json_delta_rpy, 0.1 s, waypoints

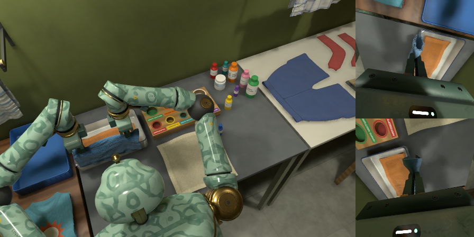R 552 -62 166, -1 0 -100, -100 6 1, 5. L 564 105 167, 0 -1 -100, 100 -6 1, 5. Base. Camera -32 -17 967, 56 -24 -80, -44 -90 -4

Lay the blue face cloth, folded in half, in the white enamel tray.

{"right": {"position": {"x": 11.2, "y": -1.9, "z": -6.9}, "rotation": {"roll": -0.4, "pitch": -0.7, "yaw": 0.2}, "grip": 0.02}, "left": {"position": {"x": 12.1, "y": -0.1, "z": -6.1}, "rotation": {"roll": 0.0, "pitch": 0.2, "yaw": 0.2}, "grip": 0.03}, "base": {"forward": 0.2, "left": 0.5, "turn_left": 0.0}}
